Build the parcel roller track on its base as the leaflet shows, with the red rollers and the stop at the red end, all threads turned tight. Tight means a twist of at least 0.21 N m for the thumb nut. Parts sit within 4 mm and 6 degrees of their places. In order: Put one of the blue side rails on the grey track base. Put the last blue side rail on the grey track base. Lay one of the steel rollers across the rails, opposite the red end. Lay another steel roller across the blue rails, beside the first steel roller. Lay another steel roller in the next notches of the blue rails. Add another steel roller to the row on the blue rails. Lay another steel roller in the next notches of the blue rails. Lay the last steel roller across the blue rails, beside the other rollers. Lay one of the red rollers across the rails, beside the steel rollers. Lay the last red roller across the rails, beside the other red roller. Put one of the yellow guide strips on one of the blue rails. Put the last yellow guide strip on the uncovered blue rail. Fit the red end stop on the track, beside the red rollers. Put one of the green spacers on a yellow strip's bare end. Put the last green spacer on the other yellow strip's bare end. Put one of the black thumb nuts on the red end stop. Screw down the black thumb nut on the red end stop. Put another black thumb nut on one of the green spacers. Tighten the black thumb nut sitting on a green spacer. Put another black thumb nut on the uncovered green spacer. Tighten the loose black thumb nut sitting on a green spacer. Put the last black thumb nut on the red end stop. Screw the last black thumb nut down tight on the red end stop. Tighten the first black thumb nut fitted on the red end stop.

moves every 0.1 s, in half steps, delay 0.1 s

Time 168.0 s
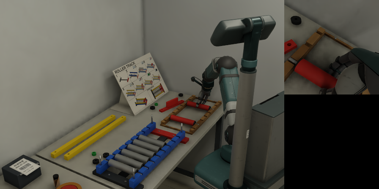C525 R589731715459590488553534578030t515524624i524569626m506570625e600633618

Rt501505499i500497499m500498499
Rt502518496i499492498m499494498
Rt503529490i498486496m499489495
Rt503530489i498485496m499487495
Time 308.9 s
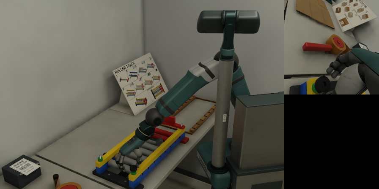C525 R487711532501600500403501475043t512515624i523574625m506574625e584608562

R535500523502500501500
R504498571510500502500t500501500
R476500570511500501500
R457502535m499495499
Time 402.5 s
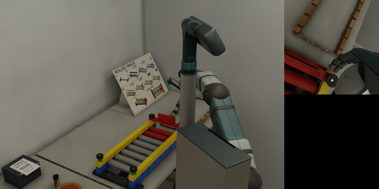C525 R545704627455580461560560552075t515501624i524591625m506592625e571636543

R547500447
R540500448m497495501
R526500501
R508502557i499495501m500499500
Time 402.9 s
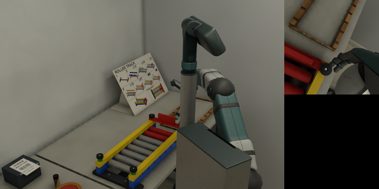C525 R551704618454580461560560553078t515501624i525596625m506592625e575626535

R465504556
R433502519i500499500m501501500
R466496482
R522498462i500501500
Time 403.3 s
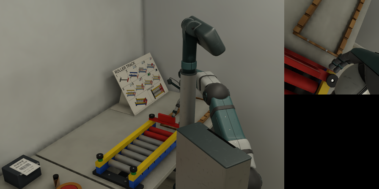C525 R545704627455580460560560552075t515501624i524591626m506591625e571636543

R547500447
R543502447m497495500
R526502501i498496500
R508502559
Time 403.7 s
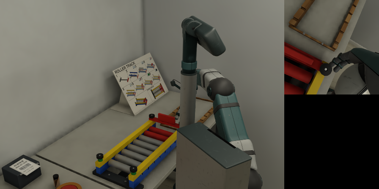C525 R551704618454580461560560553078t515501624i525596625m507593625e575626535

R465504556
R434500518
R467496480
R522500462i500501500
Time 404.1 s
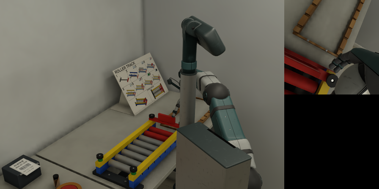C525 R545704627455580461560560552075t515501624i524591625m506592625e571636543

R547502447
R540500448
R526500501
R508502559i499495501
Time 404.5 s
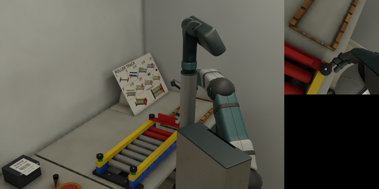C525 R551704618454580461560560553077t515501624i525596625m506592625e575626535

R465504556
R434502518i500499500
R467496480
R522500462i500501500
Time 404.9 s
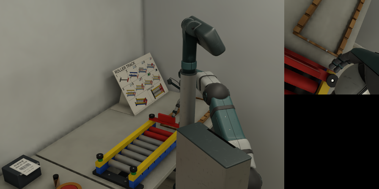C525 R545704627455580461560560552075t515501624i524591625m506592625e571636543

R547500447
R542500449m498495501
R526502501
R508502559i499495501
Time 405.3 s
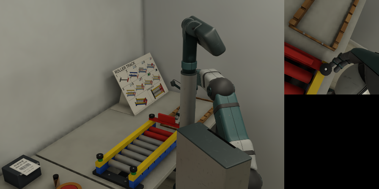C525 R551704618455580461560560553077t515501624i525596625m506592625e575626535

R465504556i500498500m500501500
R434502518m500501500
R467496480
R522498462i500501500
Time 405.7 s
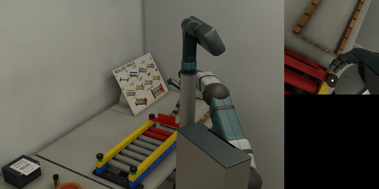C525 R545704627455580461560560552075t515501624i524591625m506592625e571636543

R547500447m499497500
R542500449
R526502501m499497500
R508502559i499495501m500499500
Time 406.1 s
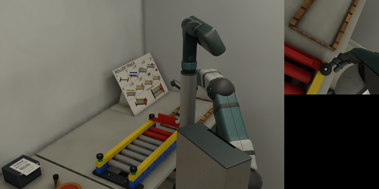C525 R551704618454580461560560553077t515501624i525596625m507592625e575626535

R465504556i500498500
R434502518m500501500
R467496480
R522498462i500501500
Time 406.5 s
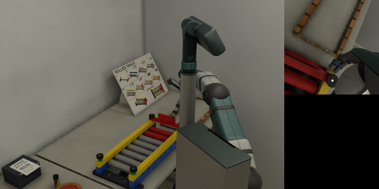C525 R545704627455580461560560552075t515501624i524591625m506591625e571636543

R546500449m499498500
R540500448m498495500
R526502501m499497500
R508502557i498495501m500499500
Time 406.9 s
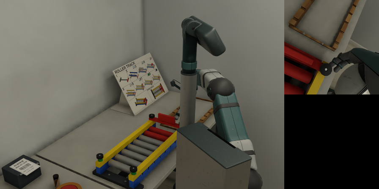C525 R551704618454580461560560553078t515501624i525596625m507593625e575626535

R465504556i499498500
R433502519
R466496482
R522498462i501501500
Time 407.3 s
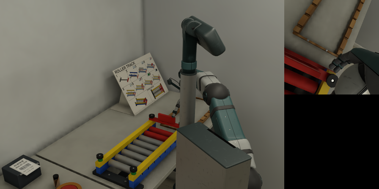C525 R545705627455580461560560552075t515501624i523591625m507591625e571636543

R547500447
R543500447m497495501
R526502501
R508502559i498495501
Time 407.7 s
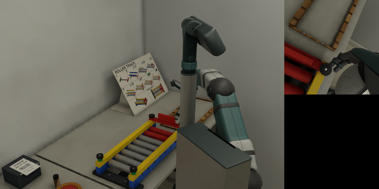C525 R551704618454580461560560553077t515501624i525596625m507592625e575626535

R465504556i499498500m500501500
R432502517
R466496482
R524498463i500501500
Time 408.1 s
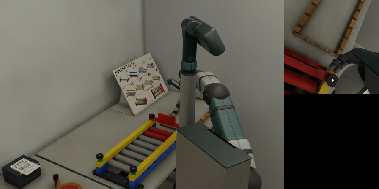C525 R545705627455580461560560553075t515501624i524591625m506592625e571636543

R549500448m499497500
R541500446
R521502497
R507502552i499495501
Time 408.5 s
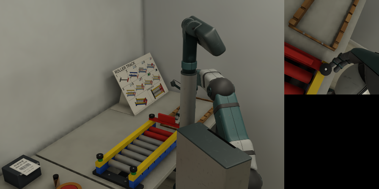C525 R551704618454580461560560553077t515501624i524596625m506592625e575626535

R501504549i500498500
R499502515
hold
hold
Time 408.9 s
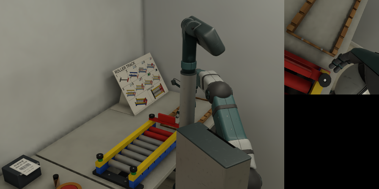C525 R552705626455580461560560552075t515501624i524591625m506591625e574633541

hold
hold
hold
R500498500
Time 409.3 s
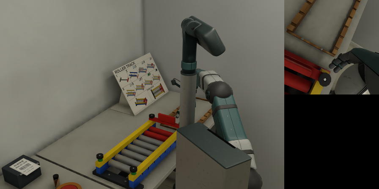C525 R552705626455580461560560553075t515501624i524591625m506591625e574633541

hold
hold
hold
R462500506
R435500507
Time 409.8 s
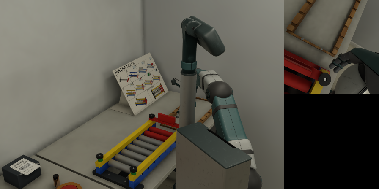C525 R552704626455580461560560553075t515501624i524591625m506591625e574633541

R470502488
R525500465
R547500447
R542502449
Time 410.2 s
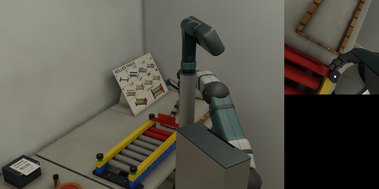C525 R546704624455580461560560553077t515501624i524591625m509596625e572632540

R526502501
R507500556
R465504556
R433502519
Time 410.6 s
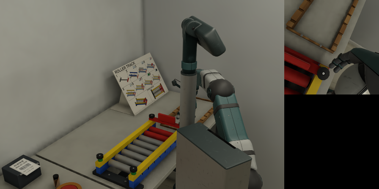C525 R552704624454580461560560553075t515501624i524592625m506591625e575632540

R466496482
R524498463
R549500448
R543502447
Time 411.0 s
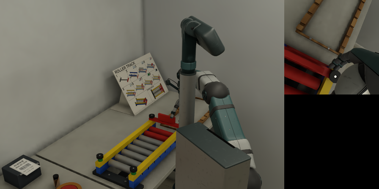C525 R546704624455580461560560553077t515501624i524591625m509596625e572632540

R524502500
R507502556
R465504554
R434500518
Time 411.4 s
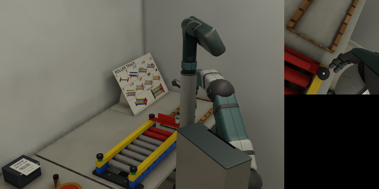C525 R552705624454580461560560553075t515501624i524592625m506591625e575632540

R468496483
R523500465
R547502447
R541500446
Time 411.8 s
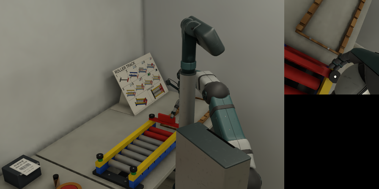C525 R546705624455580461560560553077t515501624i524591625m509596625e572632540

R526500501
R508502557
R465504554
R434500518
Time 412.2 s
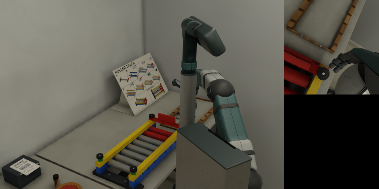C525 R552705624454580461560560553075t515501624i524592625m506591625e575632540

R466496482
R522500464
R547502447
R543500447
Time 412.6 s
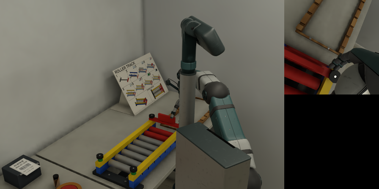C525 R546705624455580461560560553077t515501624i524591625m509596625e572632540

R526500501
R507502556
R465504554
R434502518
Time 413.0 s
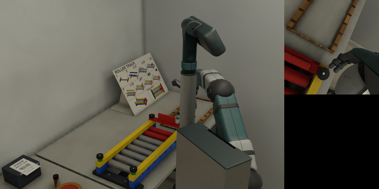C525 R552705624454580461560560553075t515501624i524592625m506591625e575632540

R468498483
R523500465
R547500447
R541500446
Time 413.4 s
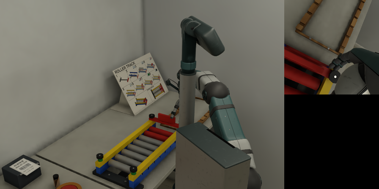C525 R546705624455580461560560553077t515501624i524591625m509596625e572632540

R526500501
R508502559i499495501
R465504556
R432500517i500500501
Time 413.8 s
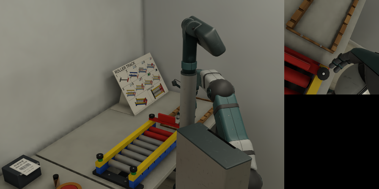C525 R552705625454580461560560553075t515501624i524592625m506591625e575632540

R467496480i500501500
R524500463
R547502447
R543500447m497495501
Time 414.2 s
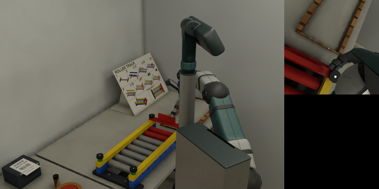C525 R546705624455580461560560553077t515501624i524592626m509596625e572632540

R526500501i498496500
R508502557i498494501
R465504556i500498500
R434500518m500501500
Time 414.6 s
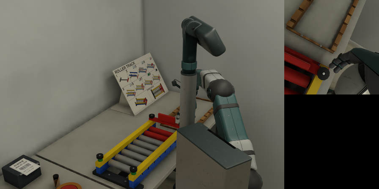C525 R552705624454580461560560553075t515501624i524592625m506591626e575632540

R466496482
R524498463i500501500
R547500447m499497500
R543500447m498494500
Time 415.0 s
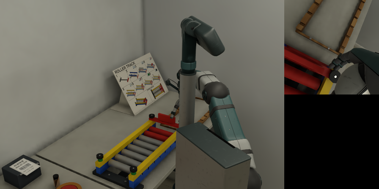C525 R546705624455580461560560553077t515501624i524591625m508597625e572632540

R526502501
R508502559i498494501m500499500
R465504556i500498500m500501500
R432500517
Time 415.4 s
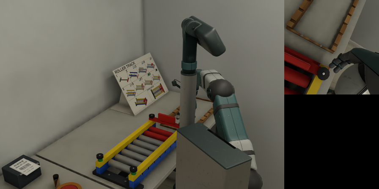C525 R552705625454580461560560553075t515501624i524592625m506591625e575632540

R467496480
R524500463i500501500
R549500448
R543500447m497494501
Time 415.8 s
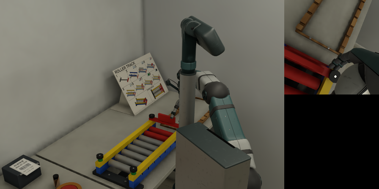C525 R546705624455580461560560553077t515501624i524591625m509596625e572632540

R527502499
R508500557i498494501m500499500
R465504556i499498500
R434502518i500499500
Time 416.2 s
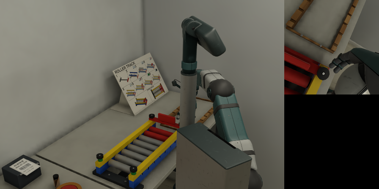C525 R552705625454580461560560553075t515501624i524592625m506591625e575632540

R466496482
R522498462i500501500
R547500447
R541500446m497494501
